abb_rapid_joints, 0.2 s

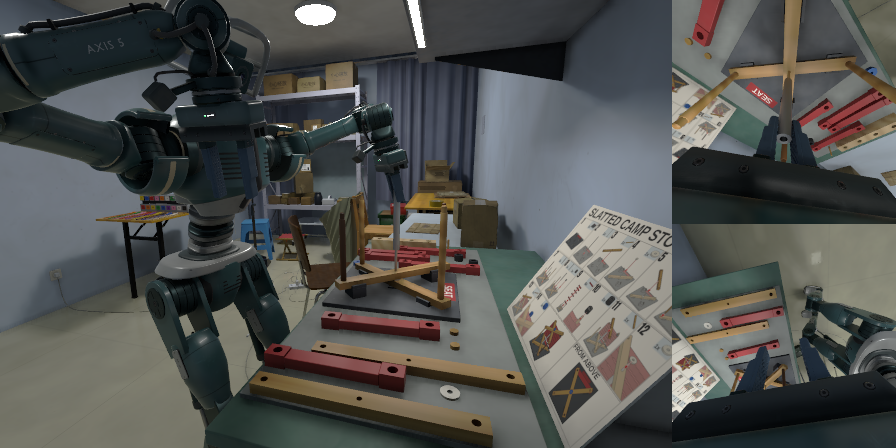R joints 115 68 -93 111 116 -100 -56, 377 -281 336, -6 18 -98, -97 -24 1, 43. L joints 118 42 -110 110 -85 87 -74, 461 202 275, 19 18 -97, -67 74 0, 17. Torso joints 424. Base. Camera 750 -624 375, -49 85 -19, 87 50 -3
T_ROB_R: MoveAbsJ [114.8,68.1,-92.7,111.1,116.4,-100.2,-56.3], vmax, fine, tool0;
T_ROB_R: g_MoveTo 43.2;
T_ROB_L: MoveAbsJ [118.2,41.8,-110.5,109.8,-85.3,86.7,-73.6], vmax, fine, tool0;
T_ROB_L: g_MoveTo 17.3;
Set_torso [424.1];
Set_base [0.0,0.0,0.0];

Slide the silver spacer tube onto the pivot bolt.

T_ROB_R: MoveAbsJ [114.7,68.2,-92.7,111.1,116.3,-100.1,-56.3], vmax, fine, tool0;
T_ROB_L: MoveAbsJ [114.1,41.9,-112.5,111.4,-89.9,83.1,-71.1], vmax, fine, tool0;
T_ROB_L: g_MoveTo 0.0;
Set_base [0.0,-0.1,0.0];
